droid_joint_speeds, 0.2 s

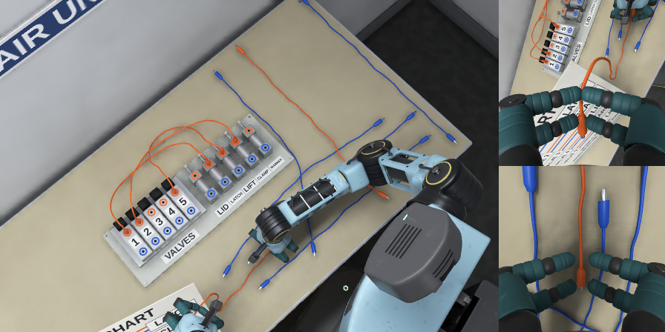R joints 35 15 -69 98 39 -96 74, 365 -1 16, 0 1 -100, 100 -9 0, 13, tips 19 -14 109, 19 15 109, -19 14 109, -19 -14 109. L joints -3 56 27 140 82 -95 43, 389 270 301, 43 -35 -83, -90 -15 -41, 0, tips 19 6 108, 19 -7 108, -19 -11 108, -19 11 107. Torso joints 810. Base. Camera 154 288 1703, 22 -25 -94, -82 -57 -4

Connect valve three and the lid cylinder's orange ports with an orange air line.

[0.00, 0.02, 0.00, 0.01, 0.00, 0.00, -0.01, 0.88, 0.000, 0.000, 0.000, 0.000, 0.000, 0.000, 0.000, 0.000, 0.000, 0.000, 0.000, 0.000, 0.00, 0.00, 0.00, 0.02, 0.00, 0.00, 0.02, 1.00, 0.000, 0.000, 0.000, 0.000, 0.000, 0.000, 0.000, 0.000, 0.000, 0.000, 0.000, 0.000, 0.000, 0.000, 0.000, 0.00]
